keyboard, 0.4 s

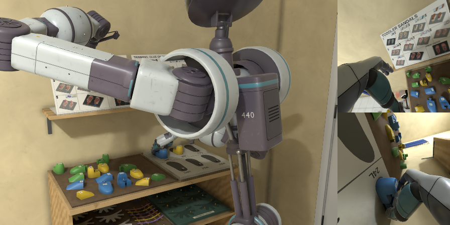R -60 642 1838, -34 73 59, -87 -1 -50, 33, tips 22 21 153, 22 92 155, 9 56 79. L -348 168 1349, 0 100 0, 77 0 -64, 119, tips 22 14 152, 30 -130 154, 6 -130 154. Camera 688, 0 22 98, 100 0 0

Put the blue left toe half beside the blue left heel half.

R> f7 s1 q1 x15
